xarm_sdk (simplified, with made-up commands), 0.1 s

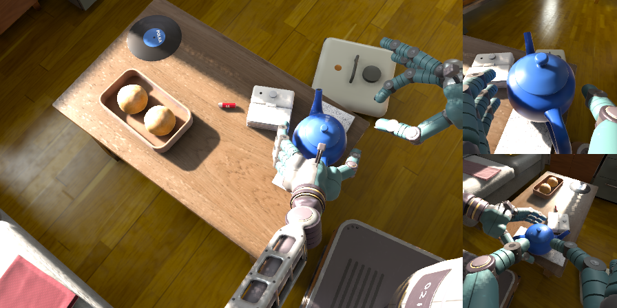R 369 -404 785, 75 27 -60, 35 -94 2, 45, tips 0 -38 232, 37 164 206, 0 35 235, -37 164 206. L 488 -334 575, 15 -81 -57, -98 -18 0, 192, tips 0 110 232, 37 -107 235, 0 -110 235, -37 -109 234. Camera 460 158 1727, 20 -29 -93, -89 -44 -5
right.set_servo_cartesian([369.5, -403.9, 785.3, 177.8, -53.2, 22.4])
right.set_gripper_position(188)
right.move_thumb(0.0, -37.9, 231.9)
right.move_index(36.8, 164.1, 206.2)
right.move_middle(0.0, 35.0, 234.6)
right.move_ring(-36.8, 164.1, 206.2)
left.set_servo_cartesian([488.3, -333.7, 574.9, -179.5, -55.2, -80.1])
left.set_gripper_position(808)
left.move_thumb(0.0, 110.3, 232.1)
left.move_index(36.8, -106.6, 234.6)
left.move_middle(0.0, -109.7, 234.9)
left.move_ring(-36.8, -108.9, 234.4)

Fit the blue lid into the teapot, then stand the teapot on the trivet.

right.set_servo_cartesian([369.3, -403.8, 785.4, 177.8, -53.2, 22.4])
right.set_gripper_position(191)
right.move_thumb(0.0, -38.0, 231.8)
right.move_index(36.9, 163.8, 206.1)
right.move_middle(0.0, 35.6, 234.5)
right.move_ring(-36.9, 163.8, 206.1)
left.set_servo_cartesian([482.2, -304.9, 608.1, -179.6, -55.2, -80.5])
left.set_gripper_position(839)
left.move_thumb(0.0, 116.3, 232.1)
left.move_index(36.9, -111.8, 234.7)
left.move_middle(0.0, -111.7, 234.9)
left.move_ring(-36.9, -111.5, 234.7)
